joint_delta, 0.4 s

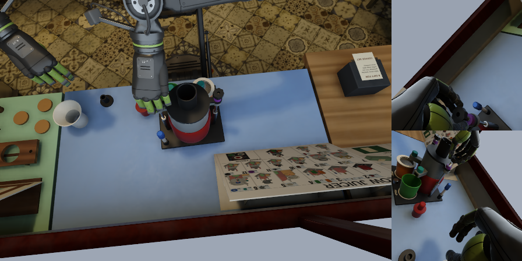R joints 132 94 -110 122 106 -73 -10, 361 -340 1012, 1 1 -100, 76 64 1, 21, tips 15 29 124, 24 65 125, 6 65 125, -10 40 66, -21 39 59. L joints 112 7 -92 91 77 -80 73, 480 -88 1040, -2 3 -100, -97 23 3, 21, tips 15 -27 124, 22 -64 126, 4 -63 125, -13 -56 122, -28 -58 109. Torso joints 353. Base. Camera 722 1 1513, -29 2 -96, 13 99 -2

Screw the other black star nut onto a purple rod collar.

R500500500500500500500501i500501500m500500500r500500500l500500500 L490510497519486511517485t502483495i499513496m500505498r500499500l500500500 B500500500
